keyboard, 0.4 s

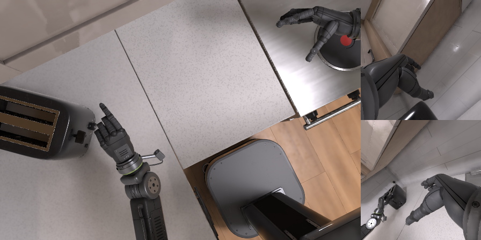R 254 662 212, -77 25 -59, -60 4 80, 81, tips 13 -10 103, 18 89 104, 3 90 105, -11 90 102, -24 88 86. L -176 736 52, -53 28 80, 0 94 -33, 45, tips 13 0 104, 13 -78 105, 5 -37 62, -8 -34 56, -18 -33 50. Camera 948, 0 100 5, 100 0 0

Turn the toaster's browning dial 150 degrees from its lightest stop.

L> d3 f60 w8 k32 e10 j12 x1
